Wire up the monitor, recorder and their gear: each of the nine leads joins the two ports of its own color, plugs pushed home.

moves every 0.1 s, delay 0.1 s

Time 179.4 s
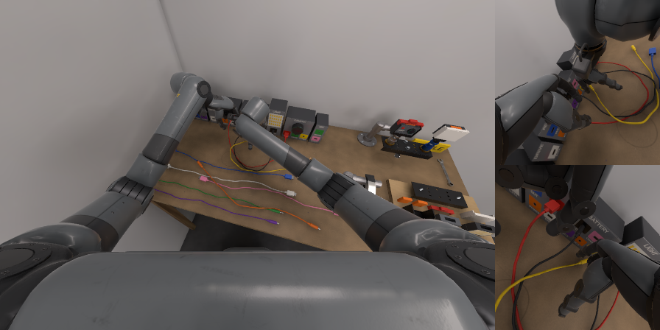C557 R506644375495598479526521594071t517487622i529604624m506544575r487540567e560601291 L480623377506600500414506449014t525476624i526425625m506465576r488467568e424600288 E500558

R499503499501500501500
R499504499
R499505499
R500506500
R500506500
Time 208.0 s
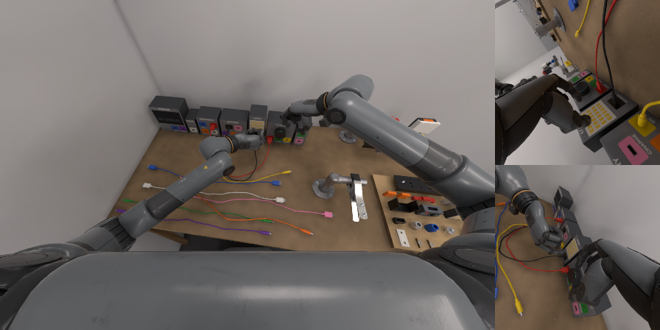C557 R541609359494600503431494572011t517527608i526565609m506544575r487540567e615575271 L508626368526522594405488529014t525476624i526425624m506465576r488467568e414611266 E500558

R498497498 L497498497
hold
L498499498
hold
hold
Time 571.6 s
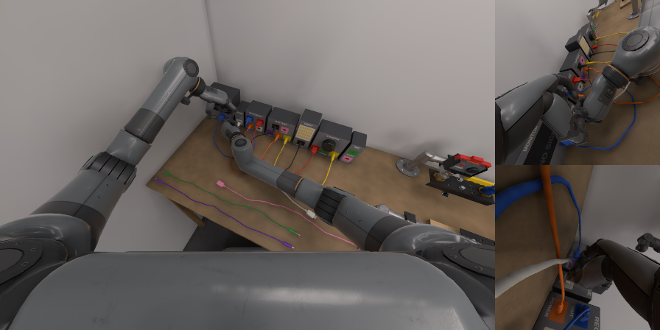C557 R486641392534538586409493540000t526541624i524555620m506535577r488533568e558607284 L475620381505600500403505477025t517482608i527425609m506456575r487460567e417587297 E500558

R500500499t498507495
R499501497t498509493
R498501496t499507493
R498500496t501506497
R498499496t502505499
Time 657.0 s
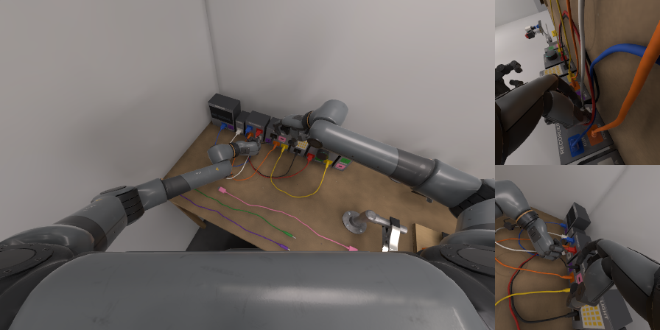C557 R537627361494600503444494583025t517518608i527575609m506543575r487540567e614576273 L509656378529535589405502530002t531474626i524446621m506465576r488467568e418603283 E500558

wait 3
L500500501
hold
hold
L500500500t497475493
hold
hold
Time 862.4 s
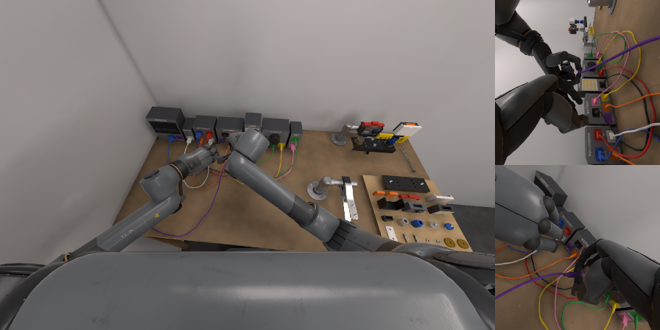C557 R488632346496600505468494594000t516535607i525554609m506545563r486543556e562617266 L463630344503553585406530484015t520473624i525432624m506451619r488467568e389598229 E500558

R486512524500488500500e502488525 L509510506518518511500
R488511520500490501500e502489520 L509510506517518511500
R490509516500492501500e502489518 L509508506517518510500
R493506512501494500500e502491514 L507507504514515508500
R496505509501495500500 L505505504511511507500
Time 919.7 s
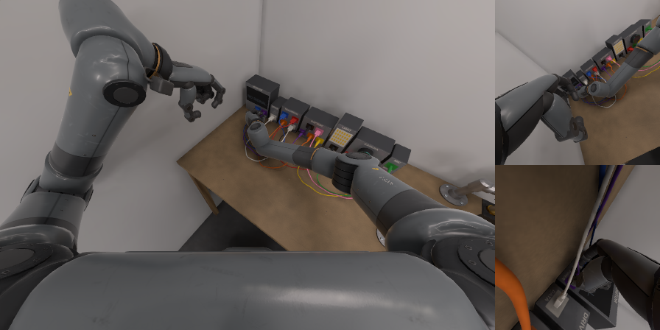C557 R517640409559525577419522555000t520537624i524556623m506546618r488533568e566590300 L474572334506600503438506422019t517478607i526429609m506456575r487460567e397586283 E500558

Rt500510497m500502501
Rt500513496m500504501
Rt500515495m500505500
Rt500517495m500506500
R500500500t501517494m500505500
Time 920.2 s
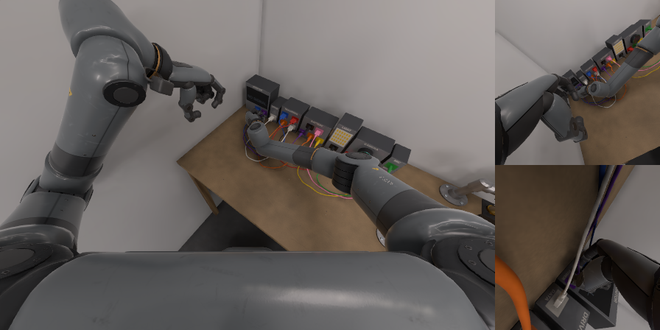C557 R517640409559524577419522555000t520539624i524556623m506547618r488533568e566590300 L474572335506600503438506422019t517478607i526429609m506456575r487460567e397586283 E500558

hold
hold
hold
hold
hold
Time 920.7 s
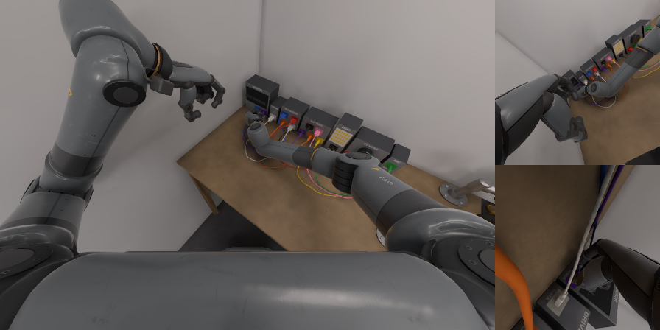C557 R517640409559525577419522555000t520541623i525558624m506550617r488533568e566590300 L474571335506600503438506422019t517478607i526429609m506456575r487460567e397586283 E500558

R498500501
hold
hold
hold
R501500501
R502500502
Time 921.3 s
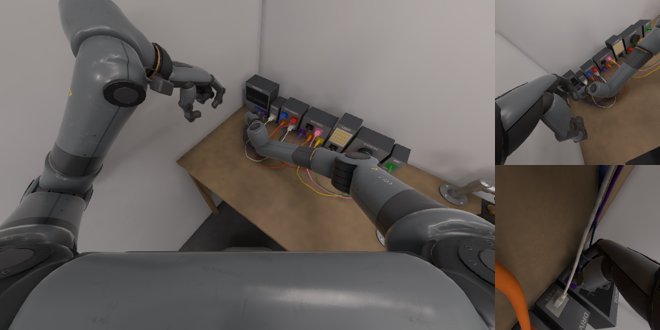C557 R516640410559525577419522555000t520541623i525558624m506550617r488533568e565590300 L474571335506600503438506422019t517478607i526429609m506456575r487460567e397586283 E500558

R504500503
R505500505 L500500500
R507500506t501498500m500493500
R508500507t501496500m500492500
R509500508m500492499
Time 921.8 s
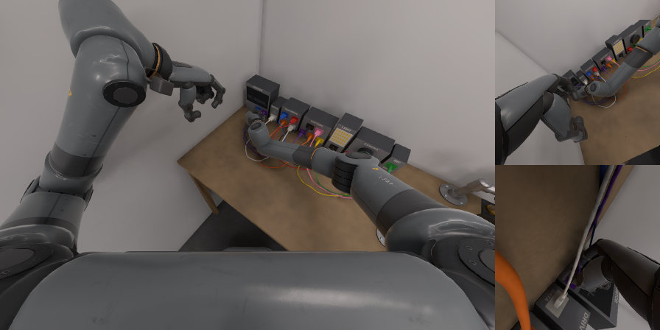C557 R517640411558525578419521554000t521538624i524556623m506547616r488533568e566590300 L474571335506600503438506422019t517478607i526429609m506456575r487460567e397586284 E500558

R510500508t500502498m500495501
R513499507t499508498m500501503
R513499506t498513497m500508506
R514499506 L503500500
R515499508t500510498m500508501 L502500501
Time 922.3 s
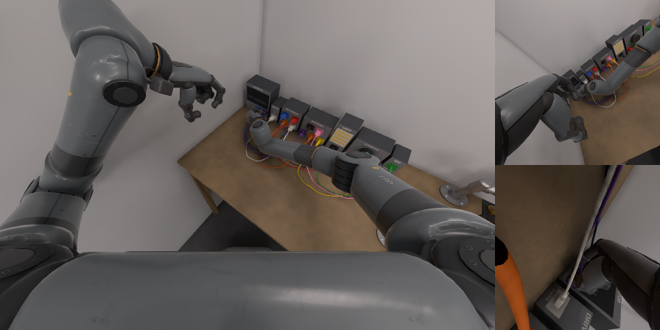C557 R519640412558525578418521554000t521538624i524554622m506542617r488533568e566590301 L474571335506600503438506422019t517478607i526429609m506456575r487460567e398586284 E500558

R514499509t499508498i499490496m500508500
Rt498506498m500508500
R512499508t497505498m500510503
R511499508m500511506
R510499508t497507498i499490496m500509507 L501501501
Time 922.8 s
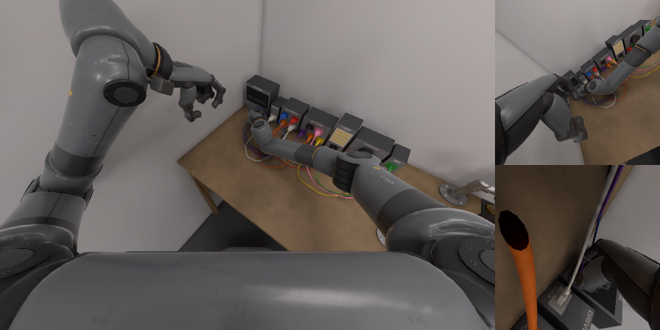C557 R519640413558525578418521554000t521542623i524556623m506547614r488533568e566590301 L474571335506600503438506422019t517478607i526429609m506456575r487460567e398586284 E500558

Rt497506498m500505505
Rm500503504
R501501501500500500500m500501503
Rt497506498m500499503
Rm500498502
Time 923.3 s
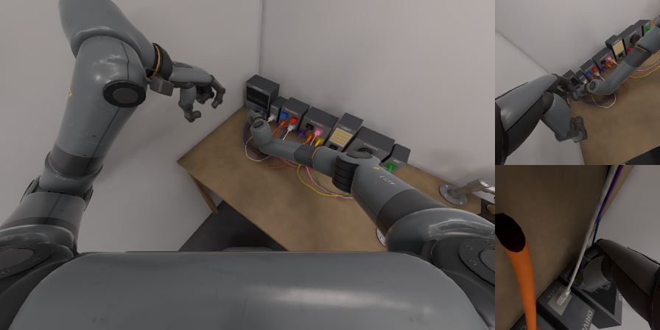C557 R519640412558526578418521554000t520541623i524556623m506546615r488533568e566590300 L474572334506600503438506422019t517478607i526429609m506456575r487460567e397586283 E500558

Rt499508498m500499503
Rt499508497m500502504
R503501502t498501499i500497498m500504505
R504501502t499486499i501508500m500507506
Rt501487498m500510507
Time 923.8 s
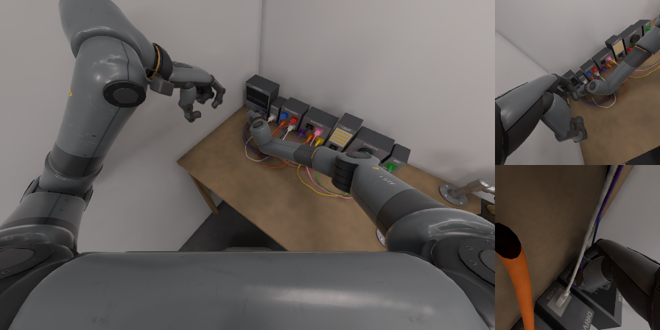C557 R518640412557525578418521553000t520539624i524556623m506544617r488533568e565590300 L474572334506600503438506422019t517478607i526429609m506456575r487460567e397586283 E500558

Rt503486498i501508499m500513508
Rt502481499i500506499m500514507
Rt501487501i500500499m500512505
Rt500499502i500497501m500509503
Rt500511503i499495501m500504500
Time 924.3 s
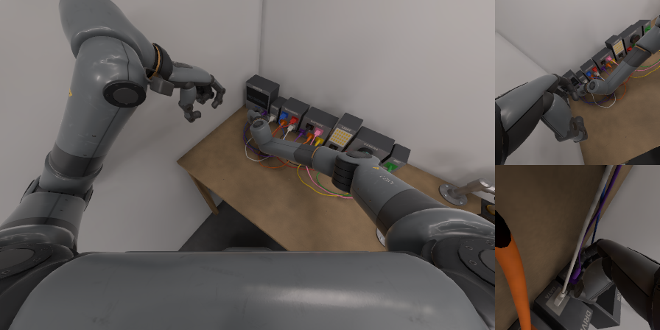C557 R518640412557525578418521554023t521519622i525565622m506553623r488533568e566590301 L474572334506600503438506422019t517478607i526429609m506456575r487460567e397586284 E500558

Rt499512502m500498497
Rt497510501m500491494
Rt499504500i500496499m500487492
Ri500496498m500489494
Rt501502499i500498499m500491497
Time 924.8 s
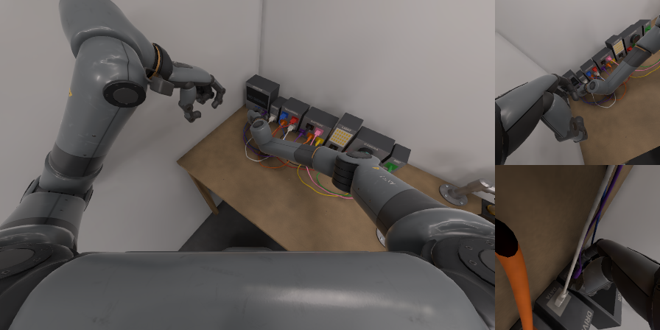C557 R519640412557525578418521554007t519529625i525560623m506545616r488533568e566590300 L474572334506600503438506422019t517478607i526429609m506456575r487460567e397586283 E500558

Rt502501499i500500499m500496501
Rt503501500i500501500m500503504
R500501498t503501500i500501500m500512508
R497501495i500502501m500514508
R494501494t500501500i500501501m500513507
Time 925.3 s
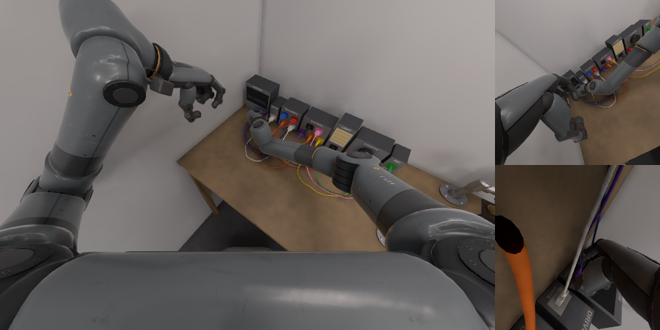C557 R519640412558525578418521554006t522531624i525561622m506544619r488533568e566590300 L474572334506600503438506422019t517478607i526429609m506456575r487460567e397586283 E500558

R493502494t499500500i500499501m500512504
R495503495t498500500i499496500m500510501
Ri500494499m500506499
R499503499t499500500i499493498m500499497
Ri500495497m500490494
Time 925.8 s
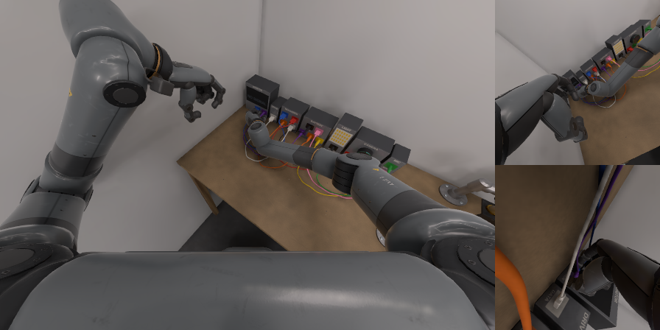C557 R516640410558525578418521554011t521531624i525559623m506557622r488533568e566590300 L474572334506600503438506422019t517478607i526429609m506456575r487460567e397586283 E500558

Ri500499498m500488495
Ri500503499m500490497
R501499499i501506500m500491498
R501497499i500504501m500490497
R500496496i500501501m500490496
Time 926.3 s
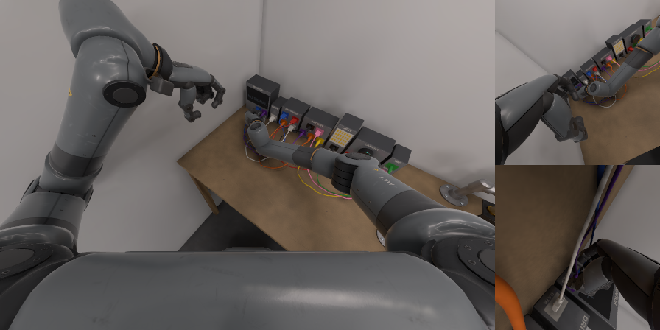C557 R516640410558525578418521554008t521531624i525561621m506549621r488533568e566590300 L474572334506600503438506422019t517478607i526429609m506456575r487460567e397586283 E500558

R496496492i500499501m500493497 L501500500
R490492486499500501500i500499502m500502500
R483486480498500501500i500499502m500506502
R475475475498500501500m500507502
R468466472
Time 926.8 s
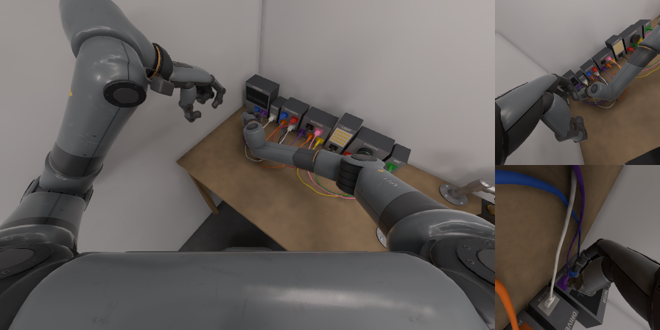C557 R510635402557528577418521553006t521531624i525561624m506546619r488533568e568591299 L474572334506600503438506422019t517478607i526429609m506456575r487460567e397586283 E500558

R467466474e495495505
R470471478m500501500e491495506
R480481486
R490491494
R498498499500501501500
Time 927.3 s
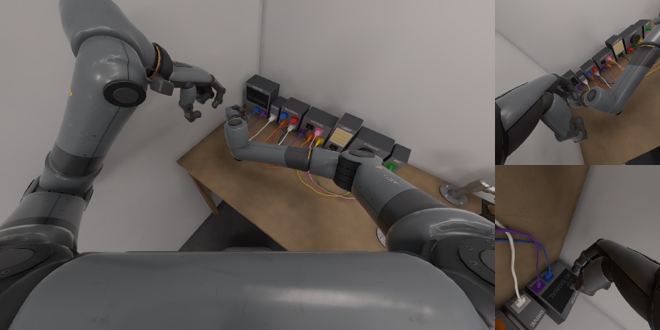C557 R496621391557528577418521553007t521531624i525560624m506549619r488533568e566589301 L474572334506600503438506422019t517478607i526429609m506456575r487460567e397586283 E500558

R500499500
R500500500500500500500
hold
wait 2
R501500499
R502500499
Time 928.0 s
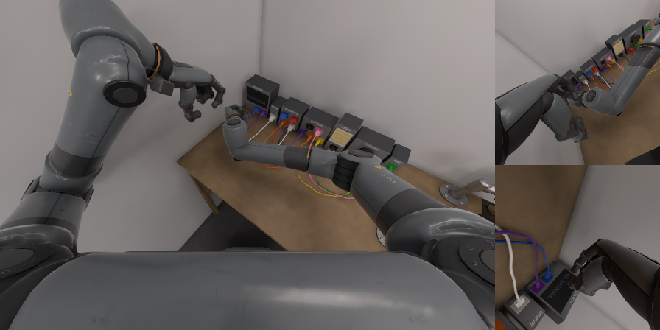C557 R495620391557529577418521553007t521531624i525560624m506549619r488533568e566589301 L474572334506600503438506422019t517478607i526429609m506456575r487460567e397586283 E500558

hold
hold
hold
hold
hold
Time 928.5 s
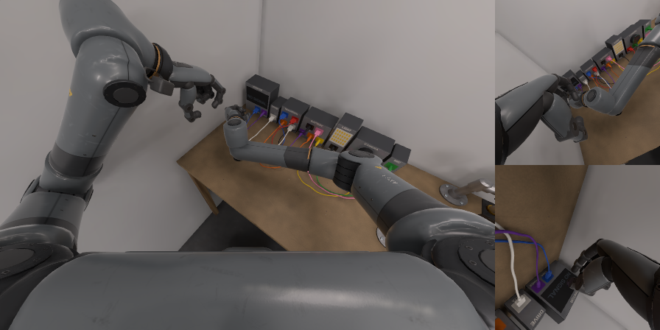C557 R496620391557529577418521553007t521531624i525560624m506549619r488533568e566589301 L474572334506600503438506422019t517478607i526429609m506456575r487460567e397586283 E500558

hold
hold
hold
hold
hold
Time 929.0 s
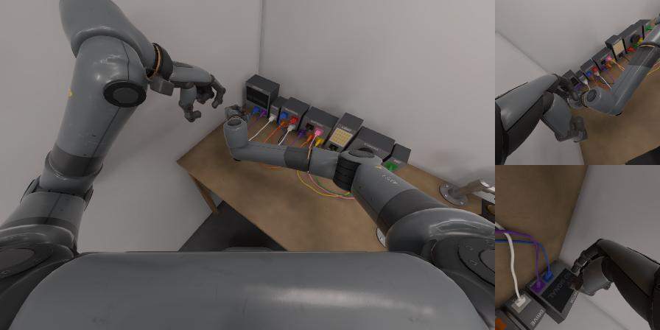C557 R496620391557529577418521553007t521531624i525560624m506549619r488533568e566589301 L474572334506600503438506422019t517478607i526429609m506456575r487460567e397586283 E500558

done
